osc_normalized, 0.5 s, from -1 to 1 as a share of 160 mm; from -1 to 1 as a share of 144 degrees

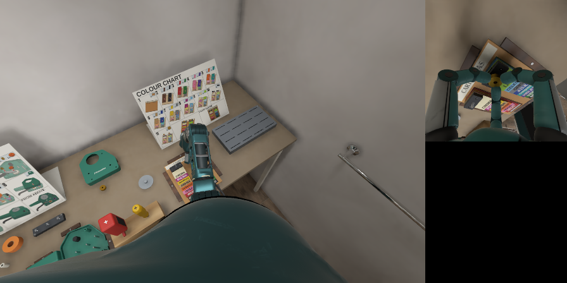R 508 162 33, -9 -7 -99, -67 -73 11, 19, tips 0 -19 135, 15 9 135, -15 9 134. Base. Head 9 57. Camera 99 11 831, 53 8 -84, 15 -99 0

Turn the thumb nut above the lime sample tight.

[0.003, 0.003, 0.000, -0.001, -0.001, -0.066, 0.95, 0.000, -0.011, 0.006, 0.017, 0.011, 0.010, -0.015, 0.009, 0.010, 0.000, 0.000, 0.000, 0.000, 0.000]
